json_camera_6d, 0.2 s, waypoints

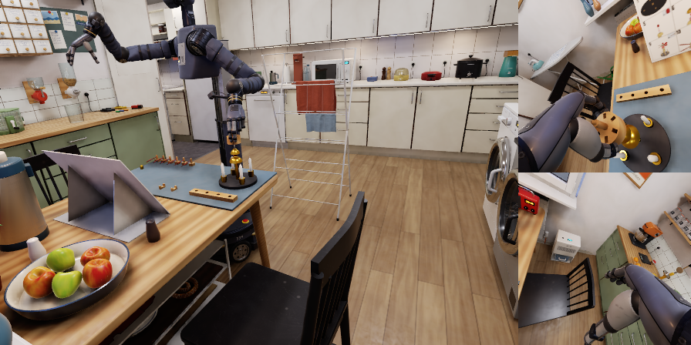R -885 -559 1526, 7 93 36, -85 24 -46, 96, tips 15 -12 123, 21 106 124, 4 106 125, -13 107 122, -28 104 102. L -107 -149 1273, 7 93 35, -1 -35 94, 51, tips 14 -12 125, 24 -79 125, 6 -78 125, -10 -43 56, -22 -42 51. Base. Camera 1270, -7 -93 -35
{"right": {"position": [-0.885, -0.559, 1.526], "rotation": [0.518, 0.269, -0.812, -0.852, 0.244, -0.463], "gripper": 0.096, "thumb": [0.015, -0.012, 0.123], "index": [0.021, 0.106, 0.124], "middle": [0.004, 0.106, 0.125], "ring": [-0.013, 0.107, 0.122], "little": [-0.028, 0.104, 0.102]}, "left": {"position": [-0.107, -0.149, 1.273], "rotation": [-0.998, 0.069, 0.013, -0.012, -0.348, 0.937], "gripper": 0.051, "thumb": [0.014, -0.012, 0.125], "index": [0.024, -0.079, 0.125], "middle": [0.006, -0.078, 0.125], "ring": [-0.010, -0.043, 0.056], "little": [-0.022, -0.042, 0.051]}, "base": [0.000, 0.000, 0.000]}

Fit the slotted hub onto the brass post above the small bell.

{"right": {"position": [-0.885, -0.559, 1.526], "rotation": [0.511, 0.271, -0.816, -0.857, 0.240, -0.456], "gripper": 0.096, "thumb": [0.015, -0.012, 0.123], "index": [0.021, 0.106, 0.124], "middle": [0.004, 0.106, 0.125], "ring": [-0.013, 0.107, 0.122], "little": [-0.028, 0.104, 0.102]}, "left": {"position": [-0.106, -0.137, 1.278], "rotation": [-0.997, 0.073, 0.014, -0.013, -0.358, 0.933], "gripper": 0.037, "thumb": [0.016, -0.025, 0.123], "index": [0.023, -0.073, 0.125], "middle": [0.006, -0.073, 0.124], "ring": [-0.010, -0.041, 0.057], "little": [-0.021, -0.041, 0.052]}, "base": [0.000, 0.000, 0.001]}
